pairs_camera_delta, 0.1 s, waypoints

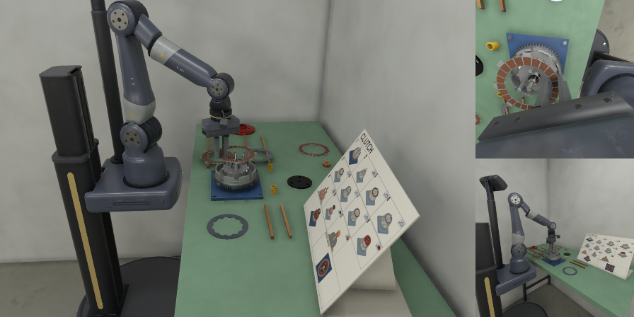R -55 -15 1214, -2 90 44, -90 17 -39, 15. Base. Camera 653, 0 -90 -44

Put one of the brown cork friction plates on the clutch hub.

position x=+1 y=+19 z=+10 rotation rx=-2.3 ry=-1.8 rz=+4.1 grip=-15 | base forward=+0 left=+1 turn_left=+0.0
